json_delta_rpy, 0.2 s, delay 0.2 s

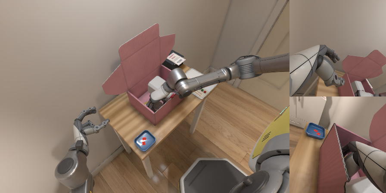R 569 21 46, 0 0 -100, 50 87 0, 53, tips 13 16 134, 25 84 135, 7 85 135, -11 47 60. L 608 320 285, 16 -93 -34, -98 -17 0, 65, tips 12 -10 134, 26 -91 136, 7 -91 135, -11 -43 71. Base. Camera 201 370 860, 48 -35 -81, -68 -73 -9

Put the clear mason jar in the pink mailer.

{"right": {"position": {"x": 0.0, "y": 0.0, "z": -0.5}, "grip": 0.38, "thumb": {"thumb_x": 0.0, "thumb_y": -18.4, "thumb_z": 2.5}, "index": {"index_x": 0.7, "index_y": 8.1, "index_z": 0.9}, "middle": {"middle_x": 0.0, "middle_y": 8.7, "middle_z": 1.6}}}
